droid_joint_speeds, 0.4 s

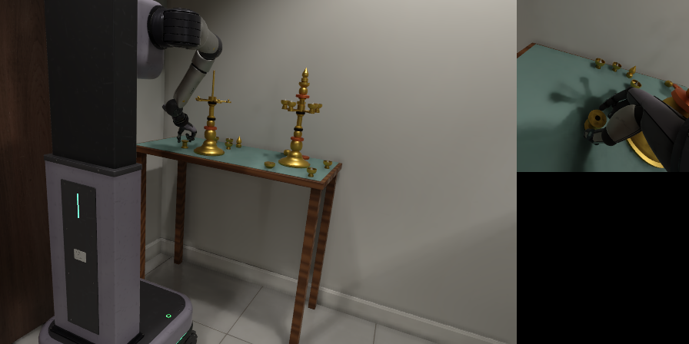R joints 92 -11 33 87 39 54 -3, 492 97 798, 22 38 -90, 86 -51 0, 26, tips 12 12 105, 13 65 105, 5 37 62, -8 34 55. Torso joints 839. Base. Camera -823 -776 1089, 90 35 -25, 38 -92 10

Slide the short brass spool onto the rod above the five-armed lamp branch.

[-0.09, -0.02, -0.03, -0.09, -0.03, -0.01, 0.01, 0.80, 0.000, 0.020, -0.001, 0.000, -0.018, -0.001, 0.000, -0.002, 0.000, 0.000, -0.003, 0.002, 0.000, 0.000, 0.000, 0.000]
